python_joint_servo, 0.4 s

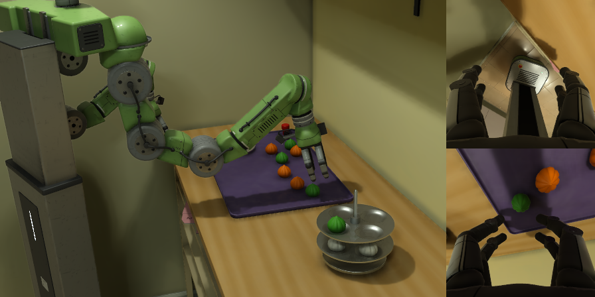R joints 28 8 44 77 112 152 40, 514 -451 935, 18 -18 -97, 70 72 0, 52, tips 19 -34 147, 18 34 147, -18 34 147, -18 -34 147. L joints -1 -59 91 85 109 160 -142, 345 193 901, 0 0 -100, 31 -95 0, 126, tips 18 74 147, 18 -74 147, -18 -74 147, -18 74 147. Torso joints 671. Base. Camera -632 -1531 1663, 55 74 -38, 78 -62 -6
right.servo_j([0.492, 0.139, 0.769, 1.343, 1.948, 2.657, 0.692])
right.gripper.move(0.052)
right.move_thumb(0.019, -0.034, 0.147)
right.move_index(0.018, 0.034, 0.147)
right.move_middle(-0.018, 0.034, 0.147)
right.move_ring(-0.018, -0.034, 0.147)
left.servo_j([-0.016, -1.030, 1.583, 1.489, 1.907, 2.795, -2.479])
left.gripper.move(0.126)
left.move_thumb(0.018, 0.074, 0.147)
left.move_index(0.018, -0.074, 0.147)
left.move_middle(-0.018, -0.074, 0.147)
left.move_ring(-0.018, 0.074, 0.147)
torso.move(0.671)
base.move(0.000, 0.000, 0.000)

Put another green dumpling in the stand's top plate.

right.servo_j([0.490, 0.146, 0.716, 1.374, 1.991, 2.613, 0.734])
right.gripper.move(0.053)
left.servo_j([-0.016, -1.030, 1.584, 1.488, 1.907, 2.795, -2.479])
